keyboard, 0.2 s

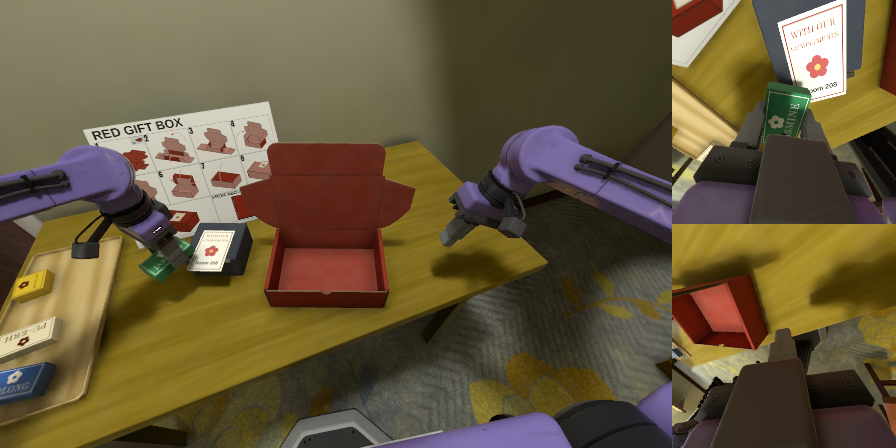R 229 422 337, -34 94 -1, 94 34 -1, 0. L -346 450 315, 1 100 1, 88 0 -47, 51. Base. Camera 568, 0 75 66, 100 0 0

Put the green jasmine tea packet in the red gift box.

L> d44 s2 e8 x3
